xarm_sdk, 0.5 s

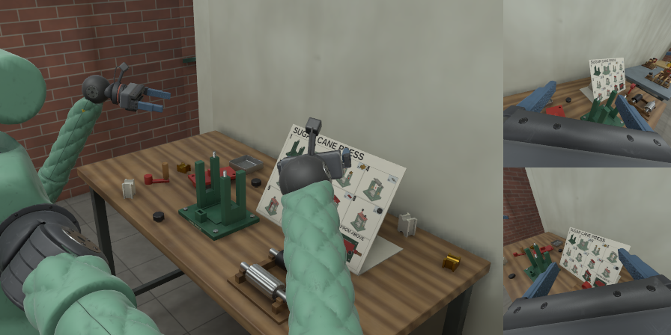R 608 -308 373, 77 59 -21, 63 -74 22, 110. L 623 366 331, 74 -65 -18, -66 -75 -4, 110. Base. Camera -82 -940 784, 57 70 -42, 78 -63 0
right.set_servo_cartesian([608.3, -308.1, 373.0, 134.0, -72.0, 85.0])
right.set_gripper_position(850)
left.set_servo_cartesian([623.0, 365.8, 330.6, -168.8, -79.2, -52.6])
left.set_gripper_position(850)
base.move(0.0, 0.0, 0.0)

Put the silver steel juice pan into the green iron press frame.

right.set_servo_cartesian([609.2, -305.9, 373.2, 134.0, -72.0, 85.0])
left.set_servo_cartesian([624.0, 367.4, 329.6, -168.8, -79.2, -52.6])
base.move(-8.0, -12.5, 3.5)
